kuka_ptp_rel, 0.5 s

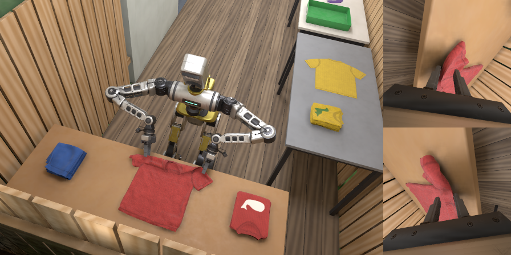R joints 83 62 -99 140 -147 68 2, 418 -168 816, 67 16 -73, -74 10 -66, 32. L joints 103 62 -123 143 -149 65 14, 406 190 814, 67 -10 -73, 74 14 66, 32. Torso joints 279. Base. Camera 1313 291 2322, -61 -14 -78, -31 95 7

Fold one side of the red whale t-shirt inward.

R: PTP_REL {A1 2.75, A2 0.96, A3 1.52, A4 0.93, A5 11.49, A6 1.10, A7 -4.18}
R: GRIP(38.3)
L: PTP_REL {A1 3.77, A2 1.56, A3 0.99, A4 0.67, A5 12.69, A6 -1.25, A7 -6.28}
L: GRIP(35.6)
